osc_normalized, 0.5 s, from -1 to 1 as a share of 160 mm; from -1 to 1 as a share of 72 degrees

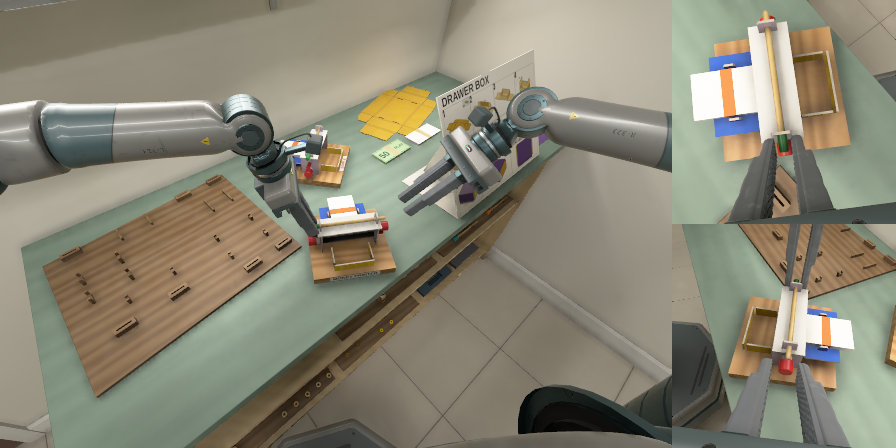R 526 -275 130, 5 71 -71, 100 -7 0, 28. L 548 -71 90, -2 -31 -95, -100 7 0, 18. Base. Camera 131 -21 580, 63 -16 -76, -24 -97 0

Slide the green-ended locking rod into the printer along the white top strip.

[0.000, 0.000, 0.000, 0.000, 0.000, 0.000, 0.57, -0.076, 0.302, 0.321, 0.000, 0.000, 0.000, 0.72, 0.000, 0.000, 0.000]
